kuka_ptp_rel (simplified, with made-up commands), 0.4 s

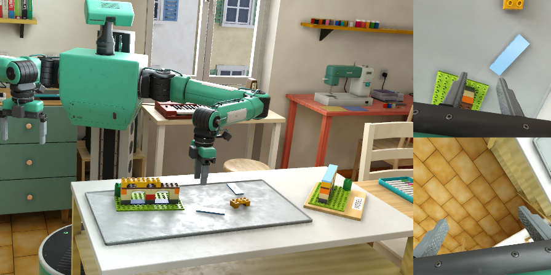R joints 102 25 -91 86 -79 94 -119, 633 -87 1000, 0 1 -100, 0 100 1, 110. L joints 82 77 -81 107 89 -91 -33, 515 470 887, 0 0 -100, 89 46 0, 46. Torso joints 539. Base. Camera 2073 570 1514, -95 -6 -29, -9 99 9

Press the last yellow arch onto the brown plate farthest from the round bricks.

L: PTP_REL {A1 -4.09, A2 6.84, A3 -0.17, A4 -4.88, A5 -0.55, A6 4.62, A7 -7.33}
